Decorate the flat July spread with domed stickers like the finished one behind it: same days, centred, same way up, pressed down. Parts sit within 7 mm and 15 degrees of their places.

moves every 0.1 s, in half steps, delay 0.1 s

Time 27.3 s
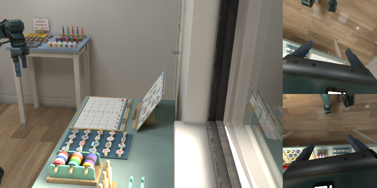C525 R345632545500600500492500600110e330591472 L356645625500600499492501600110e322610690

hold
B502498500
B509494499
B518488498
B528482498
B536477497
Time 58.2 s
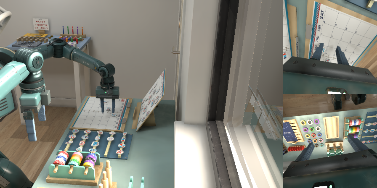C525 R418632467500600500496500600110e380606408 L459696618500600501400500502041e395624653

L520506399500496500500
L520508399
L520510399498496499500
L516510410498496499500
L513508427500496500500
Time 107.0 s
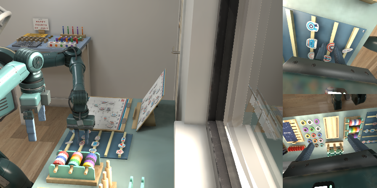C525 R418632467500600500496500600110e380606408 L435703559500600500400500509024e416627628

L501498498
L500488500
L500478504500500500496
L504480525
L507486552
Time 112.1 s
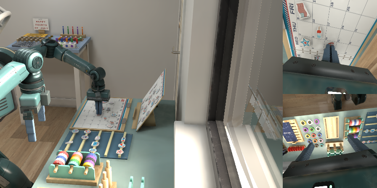C525 R419633467500600500496500600110e380606408 L445704632500600500401499513003e381627662

L481472460
L471476438501498498500
L463476419
L458478412500498500500
L458484412
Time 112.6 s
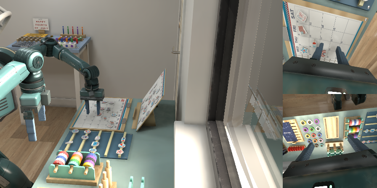C525 R418632467500600500496500600110e380606408 L438697617500600500401500512042e380625662

L458494412499498502500
L458500412499498502500e536496481
L458508412e543496476
L460512416500498500500e549498470
L466512430e544500470
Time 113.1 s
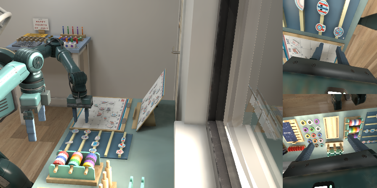C525 R418632467500600500496500600110e381607408 L427697594500600501401500511042e389625658

L473512446497498501500
L486506472
L496502491
L500500500500500500500
hold
L500502500
L500514500
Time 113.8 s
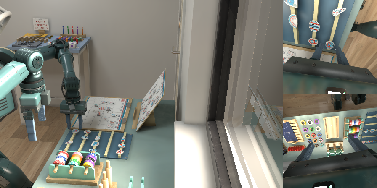C525 R418632467500600500496500600110e380606408 L423699585500600500400500509042e396625652

L500526500
L500522500
L500512500
hold
L500502500
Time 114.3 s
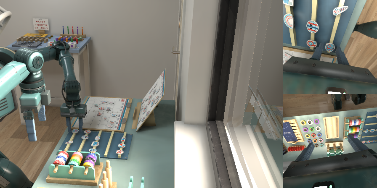C525 R418632467500600500496500600110e380606408 L423703585500600500400500509042e397627652

L500500500500500500485
hold
hold
hold
hold
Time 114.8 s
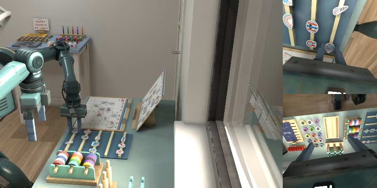C525 R418632467500600500496500600110e380606408 L423703585500600500400500509030e397627652

L502488501500500500497
L503478502
L514478512
L527484525
L545488539
L554494546
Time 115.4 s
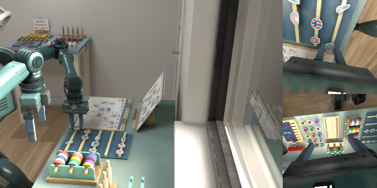C525 R418632467500600500496500600110e380606408 L426699587500600500400500509030e395625653

L560504552
L558514551
L549518544
L535518531e505502496
L520512518e505496496
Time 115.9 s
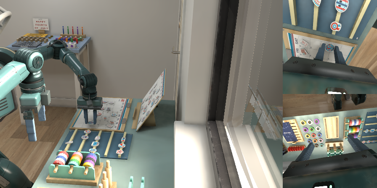C525 R418632467500600500496500600110e380606408 L440701600499600499400499509030e393626655

Le500498500
hold
hold
L498508499
L498518499
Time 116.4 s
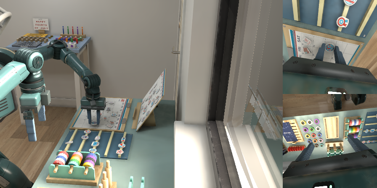C525 R418632467500600500496500600110e380607408 L443702602500600499400500509030e393626655

L498520499
L500512500500500500505
hold
L500502500
hold
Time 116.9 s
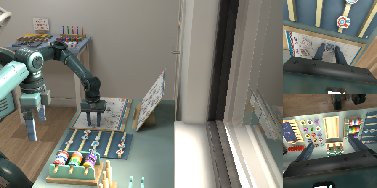C525 R418632467500600500496500600110e380607408 L443705602500600500400500509035e394627654

L500498500
L500490500
L500482500
L500486500
hold
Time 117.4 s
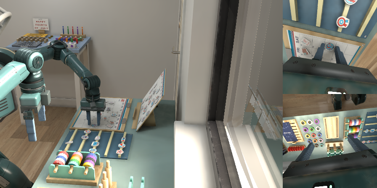C525 R418632467500600500496500600110e380607408 L443703602500600500400500509035e393627655

hold
L500500500500500500478
hold
hold
hold
hold
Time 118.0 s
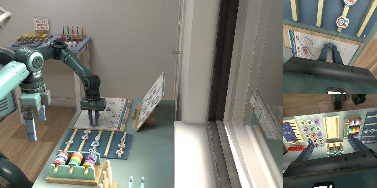C525 R418632467500600500496500600110e380607408 L443703602500600500400500509013e393627655

hold
L500502500
L500510500
L500516500
L500520500
L500520500
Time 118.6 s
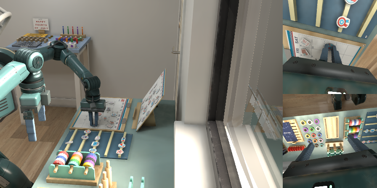C525 R418632467500600500496500600110e380607408 L442705602500600500400500509013e394627655

L500522500
L500518500
L500502500
L501482498500502500529
L499474490500514500500
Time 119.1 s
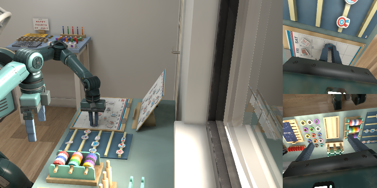C525 R419633467500600500496500600110e380607408 L443704602500600500400500510014e394627654

L493476480500528500500
L489482466500534500500
L489482459500536500500
L486486455500536500500e521486482
L486490455500536500500
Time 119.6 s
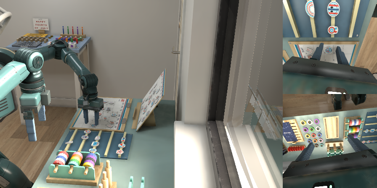C525 R418632467500600500496500600110e380607408 L440698594500600500406500535042e396625653

L486496455500536500500
L487502458500534500500
L488506464500534500500
L491506472500532500500
L494504485500520500500
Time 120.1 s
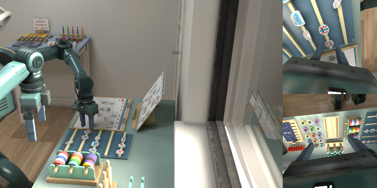C525 R418632467500600500496500600110e380606408 L437698584500600500423500563042e402624648

hold
hold
L502500501499500502500
hold
L500506500
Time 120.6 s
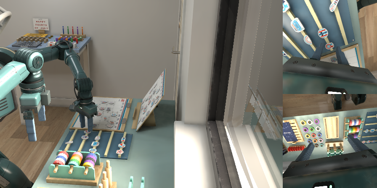C525 R418632467500600500496500600110e380606408 L437699582500600500427500568042e403624647

L498520499
L498524499
L500518500
L500508500
hold
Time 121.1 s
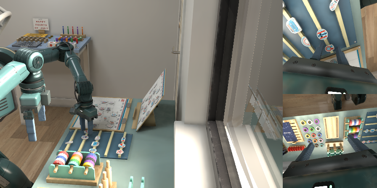C525 R418632467500600500496500600110e380606408 L437703582499600500427500568042e403626646

hold
L500500500500500500485
hold
hold
hold
L500498500
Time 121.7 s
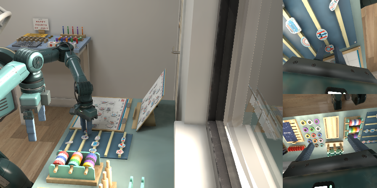C525 R418632467500600500496500600110e380606408 L436703582499600500427500568029e403627646

L500488500
L501478503500500500496
L500478521
L499484543
L499486568
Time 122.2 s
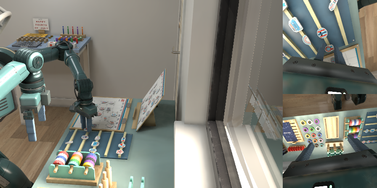C525 R418632467500600500496500600110e380606408 L436699584500600500427500568029e402625648

L499486584
L498488590e434492548
L498494590e435494542
L499504591e439500535
L499510591
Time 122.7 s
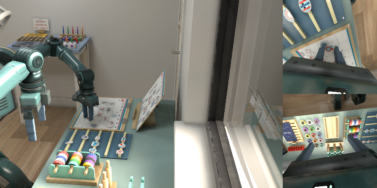C525 R418632467500600500496500600110e380606408 L436696605500600500427500568029e386624659

L499516591
L498520589
L499522575
L499518555
L499510530
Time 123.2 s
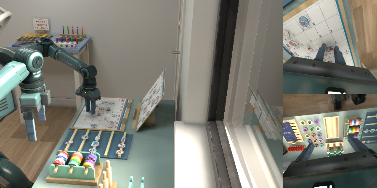C525 R418632467500600500496500600110e380607408 L435701629499600500427500568029e373626665

hold
hold
hold
L500510500
L497518501
L497518501
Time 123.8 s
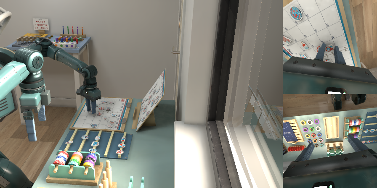C525 R418632467500600500496500600110e380607408 L435703632499600500427500568029e371627666

L500512500500500500510
L500506500500500500505
L500500500
L500490500
L500484500501500498477
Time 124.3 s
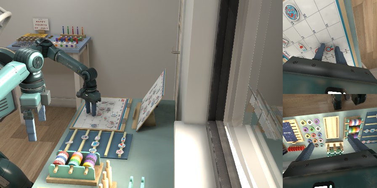C525 R418632467500600500496500600110e380607408 L435705633499600500427499568034e372628666

L500488500
L500494500500500500500
hold
L502502501
L500510500
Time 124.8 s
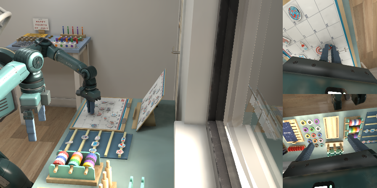C525 R418632467500600500496500600110e380607408 L435703633500600500427500568011e371627666

L500518500
L500520500
L500520500
L500522500
L500520500
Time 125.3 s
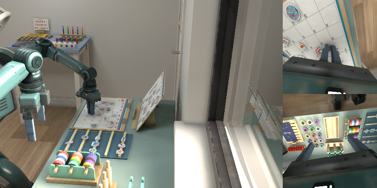C525 R418632467500600500496500600110e380606408 L435705633500600501426500568011e372628666

L500502500
L502484497497500501516e498492499
L513476480498492499500e513486493
L527476460500482500500
L542482437500478500500
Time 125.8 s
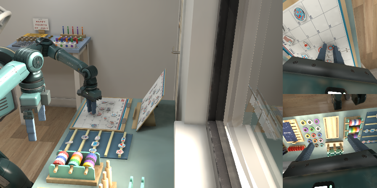C525 R418632467500600500496500600110e380606408 L437701630500600500424500565027e373626665

L553482422500478500500
L558482413500478500500
L559482411500478500500
L560486414500478500500
L560490414501478498500e574490438
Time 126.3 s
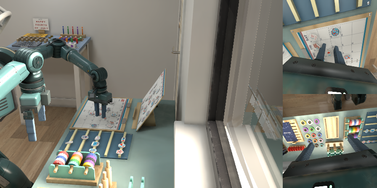C525 R418632467500600500496500600110e380606408 L451697608499600500412500548027e392624655

L560494414501478498500e574494429
L558498413500478500500e566496427
L558504413498478499500e562504422
L560506414499478497500
L561508412501478498500
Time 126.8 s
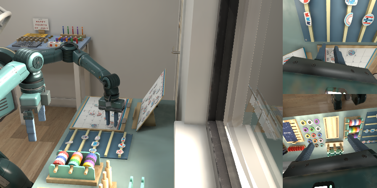C525 R418632467500600500496500600110e380606408 L467696585500600500404500529027e411624636

L557510415500478500500
L546512430500478500500
L536508449499480497500
L520504472499488497500
hold
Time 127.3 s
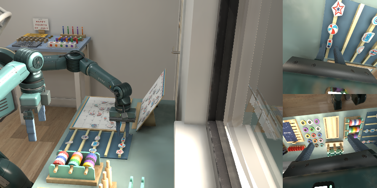C525 R419632467500600500496500600110e380607408 L479699567500600500401500510027e422628614

hold
hold
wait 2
L501500503
hold
hold
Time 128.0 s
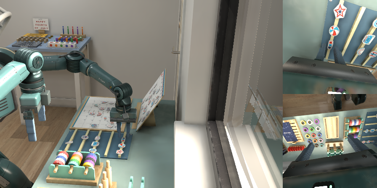C525 R418632467500600500496500600110e380607408 L479699567500600500400500510027e422628613

hold
L498514499
L498526499
L498524499
L500512500
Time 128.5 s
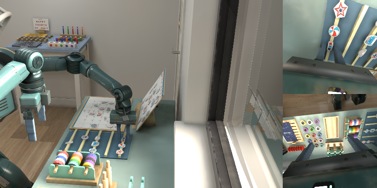C525 R418632467500600500496500600110e380607408 L479702567500600500400500509027e422629613

L500504500
hold
L500500500500500500485
hold
hold
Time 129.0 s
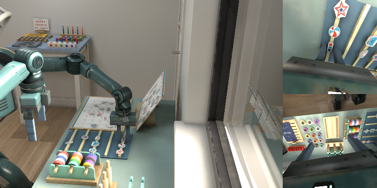C525 R418632467500600500496500600110e380607408 L479703567500600500400500509020e422630613

hold
L501498498
L500488500500500500495
L498478503
L487480523
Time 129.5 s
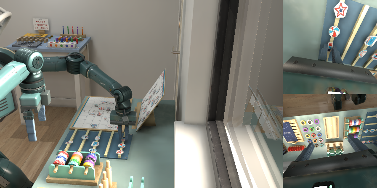C525 R418632467500600500496500600110e380607408 L479701567500600500400500509016e422630613

L473488544
L455492571
L446490589
L440490595
L439492596
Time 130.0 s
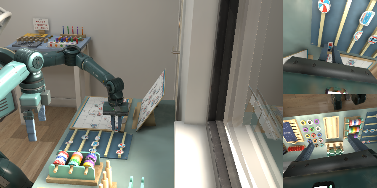C525 R418632467500600500496500600110e380607408 L469698583501600500400501509016e416626629

L441494597e436484581
L441496597
L440498595
L439502596
L442504596
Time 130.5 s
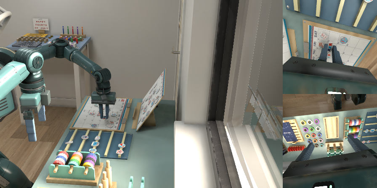C525 R418632467500600500496500600110e380606408 L453697609501600500400501510016e397623652

L442508596
L442510596
L442514596
L442516596
L444516592
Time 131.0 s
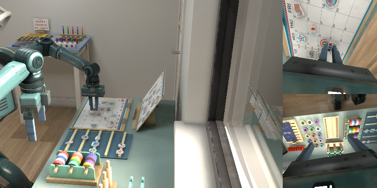C525 R418632467500600500496500600110e380606408 L438699635501600500400501510016e374626665

L453514579
L465512558
L481506530
L494502510
hold
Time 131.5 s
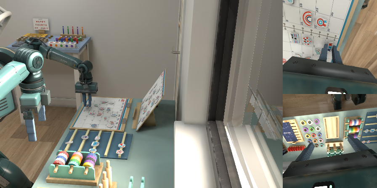C525 R418632467500600500496500600110e380606408 L428702650500600500400500510016e358628669

hold
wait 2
L499510502499500502500
L499518502
L499518502
L500512500500500500510
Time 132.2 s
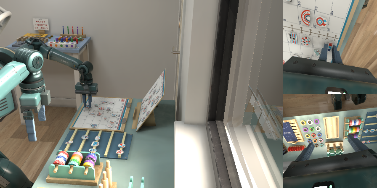C525 R418632467500600500496500600110e380606408 L428704650500600500400500509016e358628669

L500506500500500500505
hold
hold
L502500501
L502492501
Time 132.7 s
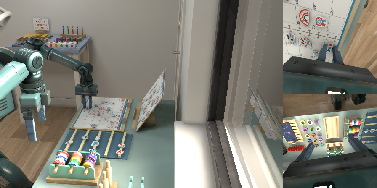C525 R418632467500600500496500600110e380606408 L428705651499600500400500509020e359628669

L502482501500500500480
hold
hold
hold
hold
